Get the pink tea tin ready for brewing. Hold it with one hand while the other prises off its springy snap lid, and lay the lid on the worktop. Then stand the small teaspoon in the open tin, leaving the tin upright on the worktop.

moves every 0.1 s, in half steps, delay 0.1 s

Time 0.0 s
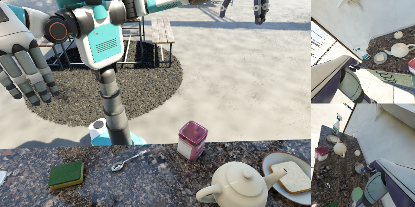C542 R443548322500600500573500431093t515490622i521603619m504605623r487605619l472601598e352520370 L563543397500600500428500569093t515510622i521397619m504395623r487394619l472398598e547539484

hold
R499506504501500498500 L497502498
R498518513505500496500 L494508491
R498536525508500491500 L485516480
R498558535512500489500 L478524468
R498576542517500485500 L472532459
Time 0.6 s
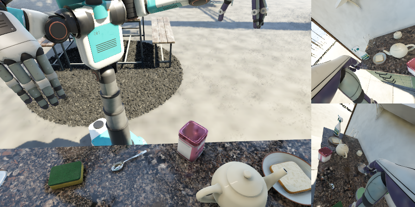C542 R443554326505600504573499431093t515490622i521603619m504605623r487605619l472601598e349524369 L561545394500600500428500569093t515510622i521397619m504395623r487394619l472398598e547540483

R500586546520500482500 L470538455
R506584545520500482500 L470538458
R509576540518500484500e516692472 L474534463
R510574536517500485500e524676492 L476532464
R513586531518500484500 L475534462
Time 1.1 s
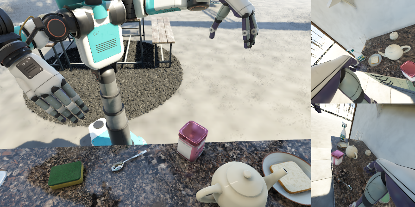C542 R445576338521595521572499431093t515490622i521603619m504605623r487605619l472601598e345565363 L554556382500600500428500569093t515510622i521397619m504395623r487394619l472398598e546544474

R521592529521500480500 L470538458
R532594524523500480500 L470542455
R541592514525500478500 L470542455
R553586504525500478500 L470542455e485512465
R561580496523500477500 L469540457e485512468
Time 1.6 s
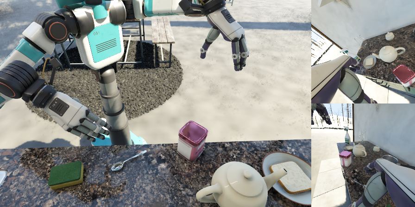C542 R455601345539583541572500431093t515490622i521603619m504605623r487605619l472601598e350599371 L545567370500600500428500569093t515510622i521397619m504395623r487394619l472398598e542548465

R571570485523500477500 L472540456e485514465
R578562478523500477500 L472542456
R585554475522502479500 L470546458
R589542469522502479500 L472544459
R592532468522500479500 L474546460
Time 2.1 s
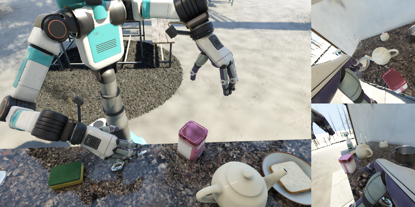C542 R477619340554561557572500431093t515490622i521603619m504605623r487605619l472602598e366616374 L537579358500600500428500569093t515510622i521397619m504395623r487394619l472398598e537552454

R595526468522502479500 L474548460
R596522469522502479500 L474550463
R597518471521502480500 L476550464
R593512481518502481500 L479550471
R583510488517502482500 L484548477
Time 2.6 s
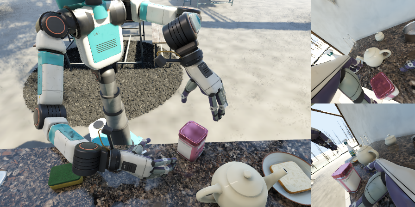C542 R504625333564536568573500431093t515490622i521603619m504605623r487605619l472602598e395624373 L530593347500600500428500569093t515510622i521397619m504395623r487394619l472398598e531559445

R561506493513502487500 L490534486
R537504496507502493500 L493520493
R516500498502502497500 L495508497e498498499
R503498499 L497502501500502500500
hold
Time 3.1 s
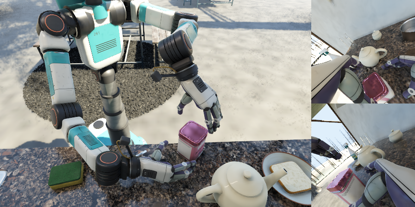C542 R516627332567524570572500431093t515490622i521603619m504605623r487605619l472602598e411624375 L528600344500600500428500569093t515510622i521397619m504395623r487394619l472398598e528563442

hold
hold
L500498500
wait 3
R504500505 L499506502
R511502512500498500500 L500516500500498500500
R523504523 L500530500
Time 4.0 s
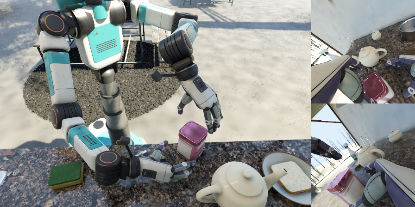C542 R516626332567524570572500430093t515490622i521603619m504605623r487605619l472602598e411624375 L528601344500600500428500570093t515510622i521397619m504395623r487394619l472398598e528563442

R531504529500498500500 L498540499500498500500
R532504531500498500500 L500544500
R530502530500498500500 L500540500500498500500
R526500530 L500536500
R523500527 L500528500
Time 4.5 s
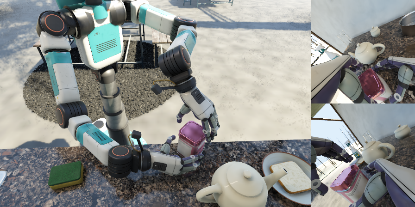C542 R524628339566524571573500432093t515490622i521603619m504605623r487605619l472602598e415625377 L528611344500600500427499568093t515510622i521397619m504395623r487394619l472398598e527569442

R516500518 L499520502
R509498511 L500512500
R504498505
hold
hold
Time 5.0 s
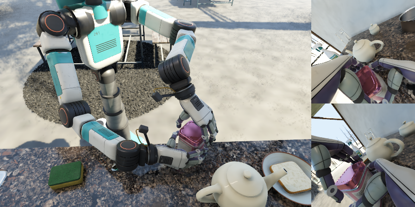C542 R528628343566524571573500432093t515490622i521603619m504605623r487605619l472602598e417626379 L528617344500600500427499568093t515510622i521397619m504395623r487394619l472398598e527572442

R499498502
hold
L499498502
hold
L499498502
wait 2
Rt500502500i500499501m500498500r500498500l500499501 Lt500498500i500501501m500502500r500502500l500501501
Rt500505500i500496501m500495500r500495500l500497502 Lt500495500i500504501m500505500r500505500l500503502
Lr500505500
Rt500504500i500497501m500495500r500496500l500497502 Lt500495500i500503501m500505500r500505500l500503502
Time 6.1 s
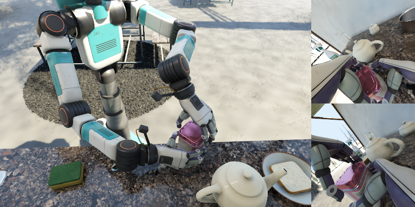C542 R528628344566524571573500432093t515492622i521602620m504603623r488603620l472600599e417626379 L528616344500600500427500568093t515508622i521398620m504397623r488397620l472400599e527571442

Rt500504500m500495500r500496500l500497502 Lt500495500m500505500r500505500l500503502
Rt500505500m500495500r500495500l500496502 Lt500495500m500505500r500505500l500504502
Ri500497501m500495500r500496500l500496502 Lt500495500i500503501m500505500r500504500l500504502
Rt500505500i500496501m500495500r500496500l501496502 Lt500501500i500504501m500505500r500504500l500504502
Rt500504500i500496501m500495500r500496500l501496502 Li500504501m500505500r500504500l501504502
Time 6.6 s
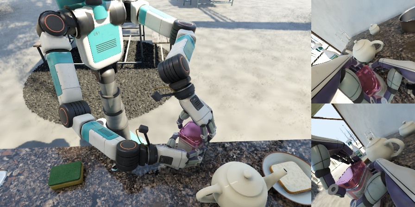C542 R528628344566524571573500432082t515500622i521598621m504595623r488595620l472594602e417626379 L528616344500600500427500568082t515501622i521402621m504405623r488405620l472406602e527571442

Rt500504500i500501500m500495500r500496500l500496502 L500498500i500504501m500501500r500504500l501504502
Rt500504500m500495500r500496500l500496502 Lm500499500r500504500l500504502
Rm500495500r500496500l500496501 Li500503501r500504500l500504501
Rt500508500i500496501m500498500l501500500 Lt500490501i500503501m500503500r500501500l500501500
Rt502530497i499484503m500492500r500499500l500501500 Lt501467499i500514502m500510500r500504500l500499500
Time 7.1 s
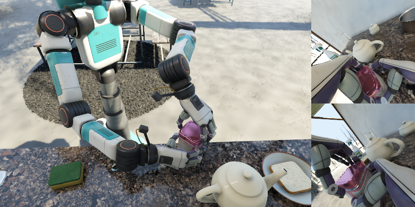C542 R528628344566524571573500432076t515503622i521598621m504589623r488590620l472588605e417626379 L528616344500600500427500568082t515503622i521407622m504406623r488410619l472412605e527571442

Rt504549488i499474502m500486498r500494500 Lt503448491i499525501m500516499r500507500
Rt505554483i499473501m500483497r500492500 Lt504443486i499530500m500517498r500509500
Rt505555481i500472501m500480497r500491500 Lt505443485i499531500m500519498r501510500
Rt505556480i500473500m500479497r500491500l500497501 L499498502498498499500l500502501
Rt505556479i500472500l500496501 L499498502497498498500
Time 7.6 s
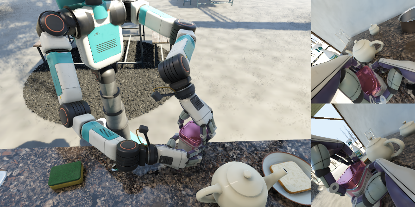C542 R528628344566524571574500432069t515506623i521592622m504588623r487589619l472589604e417626379 L528616344500600500427499568076t514499623i521408622m504409623r487409619l472411604e527571442

L500496500498500496500t506443484
L500494500496500495500
Ri499474500l500501500 L500490500495498494500
Rt506558477i499467499m501477496r500492500l500502500 L500488500495498494500
Rt505559475m501476496l500501500 L499488502496500495500e503490499
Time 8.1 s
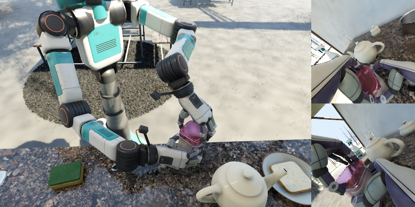C542 R528628344566524572574500432069t516506623i521591622m504588623r487588619l472587605e417626379 L528615344503600497427504568075t515499623i521408622m504409623r488410619l472413605e528571443

Rl500498500 L499484502498500496500e503486502
L500482500
L500482500
Rr501492500l500503499 L498476499
Rl500505499 L498472499501500503500
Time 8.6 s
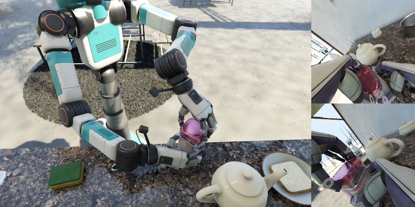C542 R528628343566524572574501432069t518505624i521590623m504587623r487587620l472585605e417626379 L528611344505600496427507568075t515499623i521408622m504409623r488410619l472413605e528569444

L500470500502500504500
L500470500503498502500
Rt504561474i499468498l500499500 L499476502
Rl500497501 L499486502502500501500i499532500r500510500
L502492501
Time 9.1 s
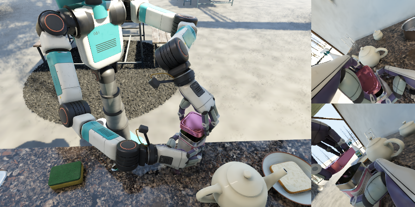C542 R528628344566524571574500432068t517505624i520589623m504586623r488586620l472589604e417626379 L528604344503600497426504568075t517499623i521408622m504409623r487410619l472413605e528565443

Ri500468498l500501500
Rl500499500 Lt502444484r501510500
hold
Lt501444484
Rl500502500
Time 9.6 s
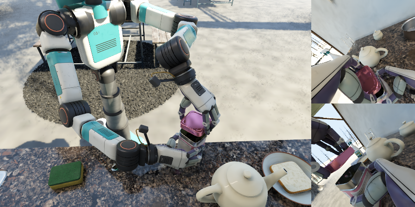C542 R528628344566524571573500432068t517505624i521588623m504586623r488586620l472587605e417626379 L528603344503600498426504568075t517499623i520408622m503409623r487411619l472413605e528565442

hold
Lt500444484i500531500m501518498
Rl500499500
Rl500497501
hold
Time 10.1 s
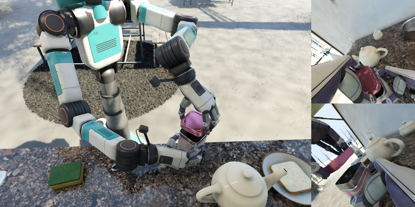C542 R528628344566524571573500432068t517505624i521588623m504586623r488586620l472589604e417626379 L528603344503600498426504568075t516499623i520408622m504409623r487410619l472413605e528565442

Rl500501500
Rl500498500
hold
hold
Rl500503499 Lt500444484
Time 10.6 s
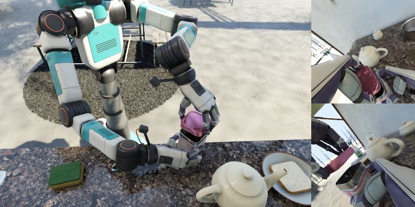C542 R528628344566524571573500432068t517505624i521588623m504586623r488586620l472585605e417626379 L528603344503600498426504568075t516499623i521408622m504409623r487410619l472413605e528565442

hold
Rl500505499
hold
hold
Rl500499500
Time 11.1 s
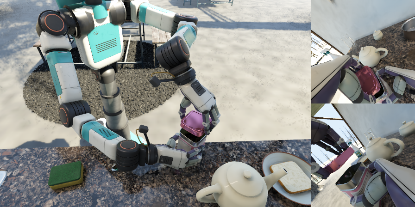C542 R528628344566524571573500432068t517505624i521588623m504586623r488586620l472590604e417626379 L528603344503600498426504568075t514499623i521408622m504409623r487410619l472413605e528565442

Rl500498501
hold
Rl500501500
Rl500498501
hold
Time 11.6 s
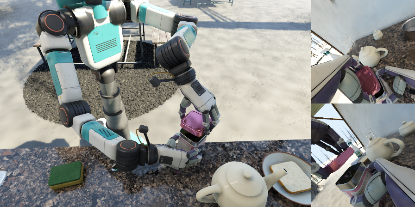C542 R528628344566524571573500432068t517505624i521588623m504586623r488586620l472589604e417626379 L528603344503600498426504568075t514499623i521408622m504409623r487410619l472413605e528565442

hold
Rl500497501
hold
hold
Rm500479496l500498501 L507498500500502500500
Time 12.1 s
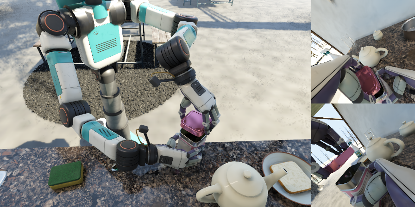C542 R528628344566524571573500432068t517505624i521588623m504586623r488586620l472585606e417626379 L528603344503600498426504568075t514499623i521408622m504409623r487410619l472413605e528565442

Rt502549487i500478500m500485498r500498501l500502499 L520498499500506500500
Rt499518499i500498500m500503501r500509502l500511496 L536496498502510501500
Rt498490499i500513497m500516500r500518500l500516494 L548496497502514501500
Rt498484498i500515496m500518499r500515499 L558500496500518500500
Rt499481497i500514496m500516498l499508496 L564506495500520500500
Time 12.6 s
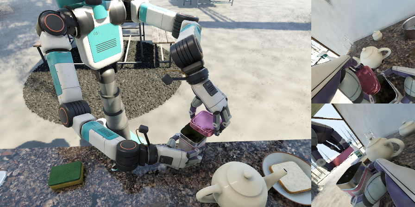C542 R528628344566524571573500432079t516503624i521596621m504596624r488599621l472596601e417626379 L537603343502600499433502574075t514499623i521408622m504409623r487410619l472413605e529565444

Rt500490498i500506498m500506499r500504499 L564514495501520503500t502445484r502512501
Rt500498500i500501500 L559522494502520501500
Ri500498501 L552534494500520500500
L544542496500518500500r501510500
R495500494t500501500 L536550498500518500500
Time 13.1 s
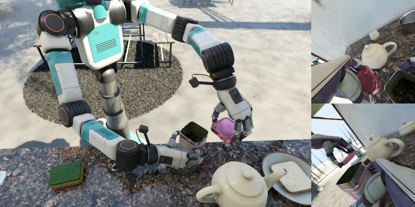C542 R528628344566524571573500432093t515489622i521604619m504606623r488606619l471601598e417626379 L554610341500600499449501586075t514499623i521408622m504409623r488410620l472413605e529567444

R487498487 L528556497500520500500
R475496476 L519562496500516500500
R466496465 L513564499500512500500
R459490457499500502500 L507560500500508500500
R452482457494500505500 L504556501
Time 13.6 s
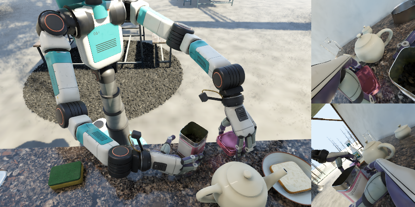C542 R522627337566524571573500432093t515490622i521603619m504606623r488606619l471601598e415625377 L560627340500600500462500593075t514499623i521408622m504409623r488409620l472413605e524574440

R447472464489502512500 L503546499
R444464472486502517500 L500536500
R442460485483502522500 L500524500e490500490
R440460496480504525500 L500518500e491498492
R438460502480504525500 L502512501t503445484
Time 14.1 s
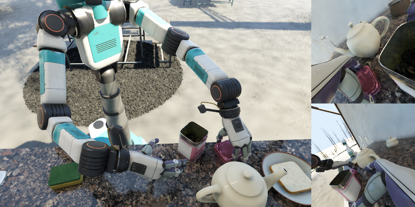C542 R506619329562543565572503430093t515490622i521603619m504606623r488606619l471601598e402620369 L561638340500600500463500593075t514499623i521408622m504409623r488409620l472413605e519578437

R438460506480502525500 L499512502
R442464507481502524500 L499508502
R450468510484502520500 L500504500
R463476509488500514500 L500502500
R477486506492500509500
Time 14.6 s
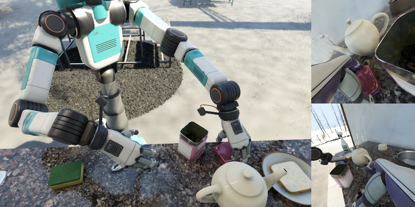C542 R491610330552567554568506427093t515490622i521603619m504606623r488606619l471601598e386611363 L561640340500600500463500593075t514499623i521408622m504409623r488410620l472413605e517578435

R490494500497500505500
R499498502
hold
hold
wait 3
L502502501
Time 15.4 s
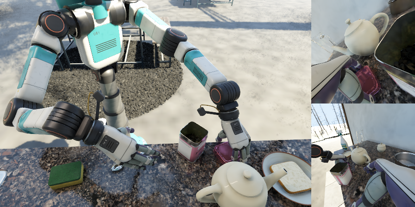C542 R489609331550569552568506427093t515490622i521603619m504606623r488606619l471601598e383609362 L561640340500600500463500593075t515499623i521408622m504409623r488410620l472413605e517578435

hold
hold
hold
Rm500494501r500499500
Ri497500500m500477499r500482503l500494503
Ri496500500m501450487r500455497l502472507
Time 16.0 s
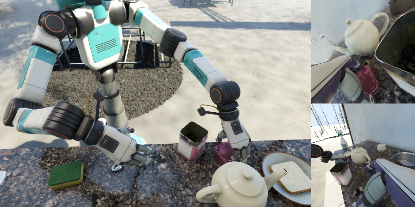C542 R489609331550569552568506427093t515490622i521603619m504605623r488605619l471601598e383609362 L561640340500600500463500593075t515499623i521408622m504409623r488410620l472413605e516578435

Ri495500500m502443471r503434473l507444495
Rm502458471r504446458l510441473
Lt503446484
Rm501494492r502492480
Rm501496492l502497492
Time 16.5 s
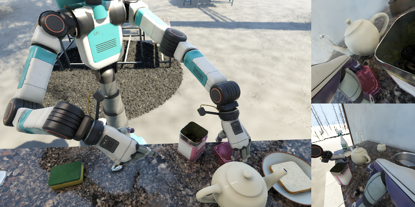C542 R489609331550569552568506427067t515490622i515603619m506540594r491533583l480535579e383609362 L561640340500600500463500593075t515499623i521408622m504409623r488410620l472413605e516578435

Rt500502500i500499501m500497494r500499497l502498493 Lt502456492i499524501m500514499r500508500
R499500504499500502500t500506500i500496501 Lt500485500i500508501m500505500r500503500
R497502508497500505500t500509500i500493502 Lt500501500i500499500m500499500r500499500
R494508513492500509500t500510500i500491503 Ll500499500
R492512516489502512500t500509499i500492502 L500500500t499500500i500499500m500499500r500499500
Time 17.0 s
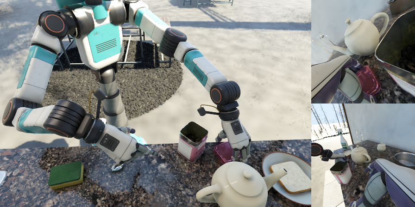C542 R488610331548571551568507427058t515495622i515599620m506537587r492531578l482532571e383609362 L561640340500600500463500593078t516501623i521407622m504408623r487409619l472413605e516578435

R492514519487502515500t500510493i499492499 L500494500m500499500r500498500l500498499
R492516519486502517500t500511487i499491492 L500486500t500501500i500498500m500497500r500497500l500497499
R492518519488502518500t500509487i500490487 L502468504t500505499i500494498m500494500r500493500l500493497
R492520519488502518500t501509490i502490485 L502452508500502500500t500507498i500490497m500491500r500491500l500492496
R496522517486502517500t501509494i502490490 L503438521t500507499m500491500r500489500l500490495
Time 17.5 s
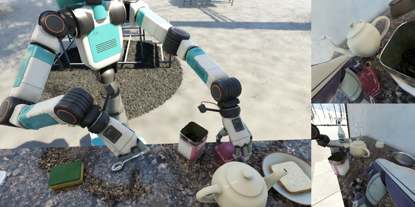C542 R485615336537584540565508425032t515513609i515583612m506536587r492531578l482532571e380607361 L561636341500600500463500593087t515505623i521402621m504403623r487404620l472407603e520578437

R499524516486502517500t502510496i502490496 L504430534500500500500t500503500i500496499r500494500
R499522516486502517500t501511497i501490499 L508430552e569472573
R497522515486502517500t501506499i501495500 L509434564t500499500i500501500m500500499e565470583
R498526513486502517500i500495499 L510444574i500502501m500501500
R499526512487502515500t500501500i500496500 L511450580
